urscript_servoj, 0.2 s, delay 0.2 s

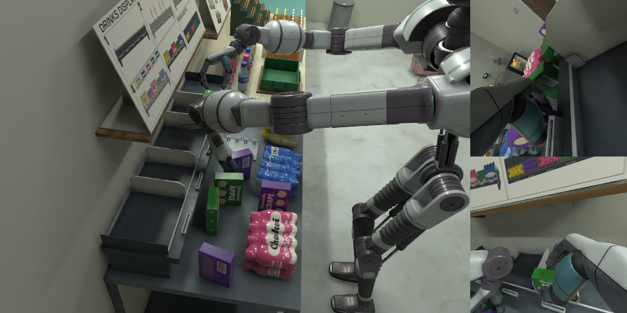R joints 60 48 -43 91 80 -50 36, 798 -202 299, -5 67 -74, 100 4 -3, 50, tips 21 23 153, 30 94 154, 6 93 154. L joints 94 6 -117 49 110 -103 158, 692 48 87, -32 -21 -92, 55 -83 0, 32, tips 22 -32 153, 30 -84 154, 6 -84 154. Torso joints 534. Base. Camera 562 1095 1089, 8 -74 -67, -99 -15 5
servoj([1.0525, 0.8359, -0.7477, 1.5816, 1.3882, -0.8801, 0.6291]) # right
rq_move(147) # right
set_thumb([0.021, 0.023, 0.153]) # right
set_index([0.030, 0.094, 0.154]) # right
set_middle([0.006, 0.093, 0.154]) # right
servoj([1.6386, 0.1037, -2.0458, 0.8587, 1.9257, -1.8043, 2.7520]) # left
rq_move(187) # left
set_thumb([0.022, -0.032, 0.153]) # left
set_index([0.030, -0.084, 0.154]) # left
set_middle([0.006, -0.084, 0.154]) # left
set_torso([0.534])
set_base([0.000, 0.000, 0.0000])

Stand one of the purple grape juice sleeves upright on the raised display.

servoj([1.0512, 0.8373, -0.7477, 1.5848, 1.3869, -0.8795, 0.6313]) # right
set_thumb([0.021, 0.022, 0.153]) # right
set_middle([0.006, 0.094, 0.155]) # right
servoj([1.6690, 0.1285, -2.0287, 0.9135, 1.9317, -1.8208, 2.7796]) # left
rq_move(218) # left
set_thumb([0.025, -0.067, 0.141]) # left
set_index([0.029, -0.061, 0.147]) # left
set_middle([0.007, -0.070, 0.150]) # left
set_base([0.000, 0.000, 0.0002])
